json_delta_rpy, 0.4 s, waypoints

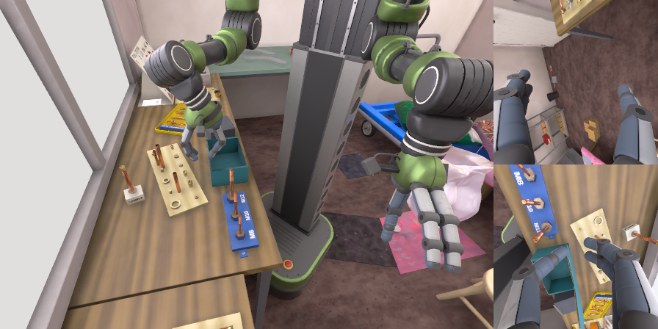R 396 -91 212, 11 -7 -99, 75 -65 13, 25, tips 0 -21 145, 12 20 147, -12 21 146. L 380 389 272, 62 35 -71, -61 -35 -71, 126, tips 0 75 145, 12 -74 147, -12 -74 147. Base. Camera 697 317 601, -58 -49 -65, -65 76 1

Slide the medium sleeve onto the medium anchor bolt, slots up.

{"right": {"position": {"x": 30.5, "y": -99.4, "z": -42.6}, "rotation": {"roll": 3.6, "pitch": 2.2, "yaw": -10.3}, "grip": 0.19, "thumb": {"thumb_x": 0.0, "thumb_y": 0.1, "thumb_z": -0.1}, "index": {"index_x": 0.0, "index_y": -0.4, "index_z": -0.4}, "middle": {"middle_x": 0.0, "middle_y": 0.0, "middle_z": -0.5}}, "left": {"position": {"x": -0.2, "y": -0.3, "z": 0.2}}}
